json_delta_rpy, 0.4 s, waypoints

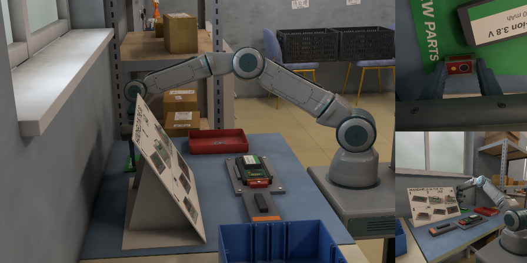R 711 -94 845, -2 17 -98, -100 -7 0, 39. Base. Camera 646 1450 1432, -7 -95 -31, -100 8 -3

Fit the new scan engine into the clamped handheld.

{"arm": {"position": {"x": -1.2, "y": 0.2, "z": 23.7}, "rotation": {"roll": 0.0, "pitch": 0.0, "yaw": -0.5}, "grip": 0.00}, "base": {"forward": -0.1, "left": 0.0, "turn_left": 0.0}}
